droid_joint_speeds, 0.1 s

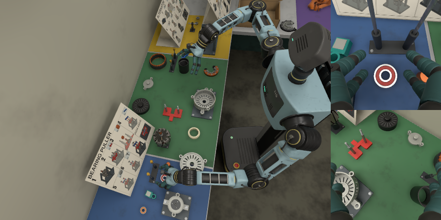R joints 72 92 -67 126 -95 53 -78, 493 -300 236, 61 28 -74, 42 -91 0, 112, tips 19 -80 123, 19 80 123, -19 80 122, -19 -80 122. L joints 28 23 -8 77 -146 61 -104, 668 300 49, 67 -17 -72, -25 -97 0, 61, tips 19 39 131, 19 -39 131, -19 -39 131, -19 39 131. Torso joints 707. Base. Camera 512 510 1198, 10 -47 -88, -99 1 -12

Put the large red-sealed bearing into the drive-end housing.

[0.00, 0.00, 0.00, 0.00, 0.00, 0.00, 0.00, 0.00, 0.000, 0.000, 0.000, 0.000, 0.000, 0.000, 0.000, 0.000, 0.000, 0.000, 0.000, 0.000, -0.03, -0.01, -0.03, -0.09, 0.02, -0.12, -0.04, 0.45, 0.000, 0.000, 0.000, 0.000, 0.000, 0.000, 0.000, 0.000, 0.000, 0.000, 0.000, 0.000, 0.000, 0.000, 0.000, 0.00]
